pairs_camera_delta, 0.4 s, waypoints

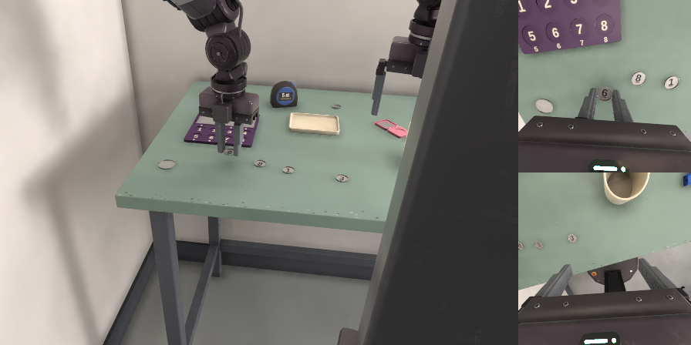R 264 -103 715, -3 84 54, 95 20 -26, 110. L -62 -52 867, -3 84 54, 95 20 -26, 25. Base. Camera 469, 3 -84 -54

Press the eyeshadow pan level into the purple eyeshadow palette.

R: position x=+0 y=+0 z=+0 rotation rx=+0.1 ry=+0.0 rz=+0.0 | L: position x=-22 y=-63 z=+21 rotation rx=-0.2 ry=+0.0 rz=+0.0 grip=-5 | base forward=+0 left=+0 turn_left=+0.0
